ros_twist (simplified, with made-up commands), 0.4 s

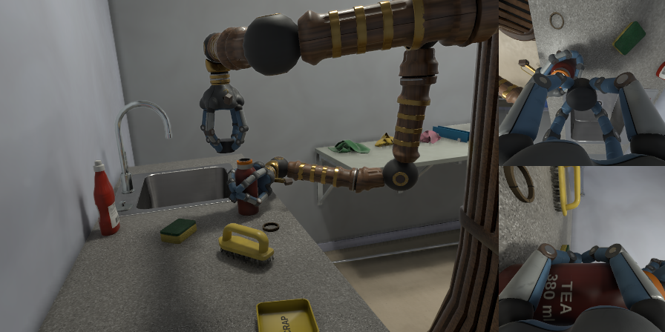R 656 -148 89, 50 87 0, 61 -35 71, 4, tips 0 -12 169, 13 -2 169, 0 12 169, -13 -1 169. L 680 -192 233, 1 0 -100, 48 88 0, 50, tips 0 33 178, 34 0 178, 0 -36 178, -35 0 178. Camera 555 894 453, 5 -96 -26, -100 -3 -7

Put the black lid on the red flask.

right_twist: {linear: {x: -0.001, y: 0.000, z: 0.001}, angular: {x: 0.00, y: 0.00, z: 0.00}}
right_gripper: {position: 0.000}
right_thumb: {thumb_x: 0.000, thumb_y: 0.000, thumb_z: 0.000}
right_index: {index_x: 0.000, index_y: 0.000, index_z: 0.000}
right_middle: {middle_x: -0.002, middle_y: 0.000, middle_z: 0.000}
right_ring: {ring_x: 0.000, ring_y: 0.000, ring_z: 0.000}
left_twist: {linear: {x: -0.121, y: -0.014, z: 0.015}, angular: {x: -0.01, y: 0.02, z: 0.50}}
left_gripper: {position: 0.035}
left_thumb: {thumb_x: 0.000, thumb_y: 0.000, thumb_z: 0.000}
left_index: {index_x: 0.000, index_y: 0.000, index_z: 0.000}
left_middle: {middle_x: 0.000, middle_y: 0.000, middle_z: 0.000}
left_ring: {ring_x: 0.000, ring_y: 0.000, ring_z: 0.000}
